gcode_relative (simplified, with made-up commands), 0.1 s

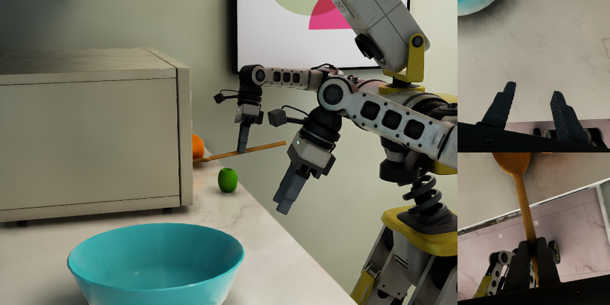R 320 -372 45, 22 22 -95, -8 -97 -25, 10. L 429 307 109, 44 -10 -89, -21 -98 0, 46. Camera 788 1365 465, -23 -94 -23, -97 24 -1

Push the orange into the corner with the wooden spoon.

T1 G91 G1 X0.4 Y-6.2 Z-0.1 A-0.8 B-0.1 C0.4 S0.0
